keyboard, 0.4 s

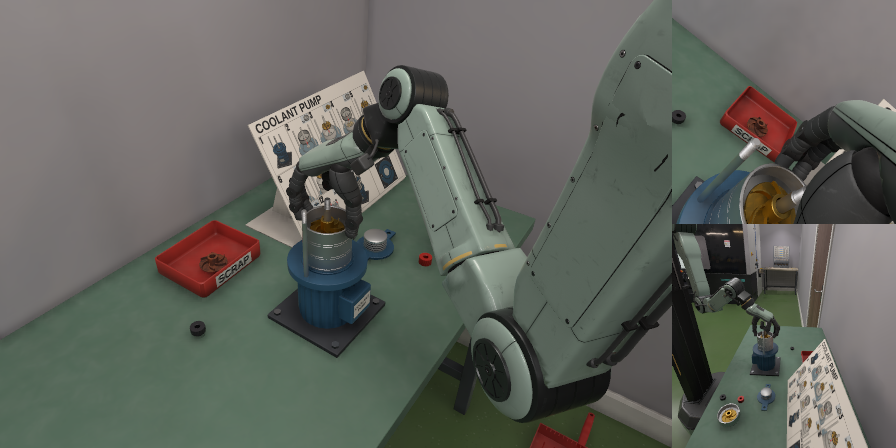R -11 461 668, 0 100 2, -81 -1 58, 76, tips 20 7 149, 31 102 150, 8 103 150, -14 51 67. Camera 678, 1 58 82, 100 -1 0

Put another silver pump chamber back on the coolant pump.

> f1 z2 thumb 0 -28 2 index 2 13 0 middle 0 14 2
